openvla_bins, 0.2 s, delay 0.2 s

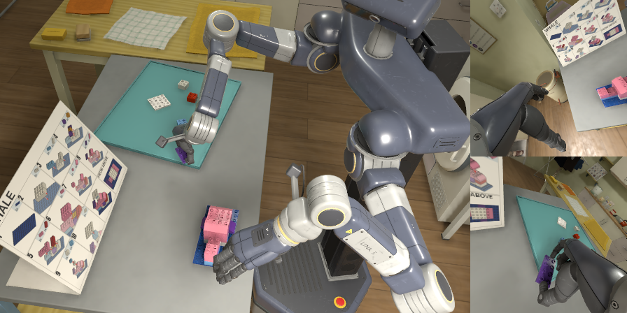R -157 -9 1270, -5 67 74, -44 -68 58, 36, tips 16 12 112, 15 81 112, 6 45 64, -10 43 56, -22 41 51. L 27 208 829, -5 67 74, 99 -7 12, 96, tips 15 12 123, 21 -106 124, 4 -106 125, -13 -107 122, -28 -104 102. Base. Camera 1034, 5 -67 -74

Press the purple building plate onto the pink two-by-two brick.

139 152 102 130 109 106 53 128 128 128 128 128 128 128 128 128 128 128 128 128 128 128 128 128 128 128 128 128 255 128 128 128 128 128 128 128 128 128 128 128 128 128 128 128 128 128 128
